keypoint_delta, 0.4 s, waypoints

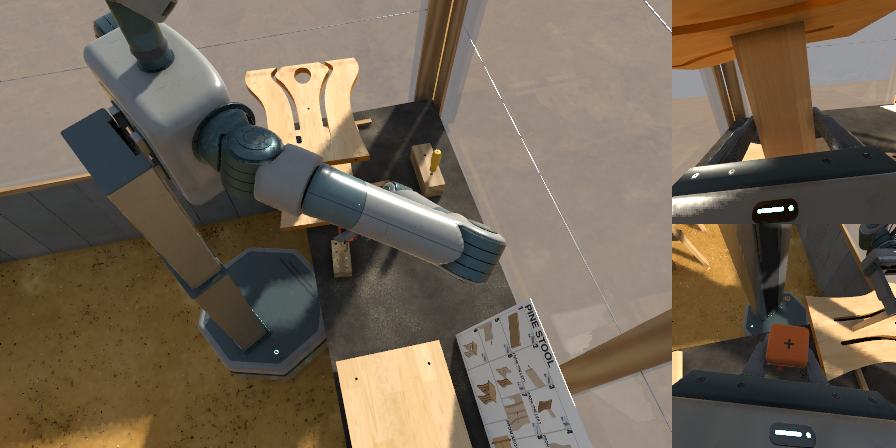R -37 1162 614, -57 82 8, 15 1 99, 42. L -134 1198 941, 99 2 15, 15 -6 -99, 100. Base. Camera 2099, -4 88 48, 100 5 0

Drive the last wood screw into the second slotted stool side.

R498517500503502511500502491 L502488501500505519496485497 B500500500
